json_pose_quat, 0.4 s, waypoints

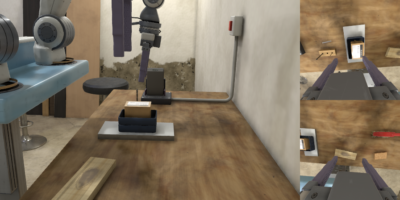R 571 -210 315, 0 0 -100, 0 -100 0, 80. L 568 179 187, -14 -1 -99, 2 -100 1, 80. Camera 665 -758 367, -7 96 -27, 100 8 1
{"right": {"position": [0.571, -0.210, 0.315], "rotation": [0.000, -1.000, 0.000, 0.000], "gripper": 0.080}, "left": {"position": [0.568, 0.179, 0.187], "rotation": [0.005, 0.998, 0.010, -0.068], "gripper": 0.080}}

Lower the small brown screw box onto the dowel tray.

{"left": {"position": [0.570, 0.185, 0.193], "rotation": [0.003, 0.998, 0.010, -0.069]}}
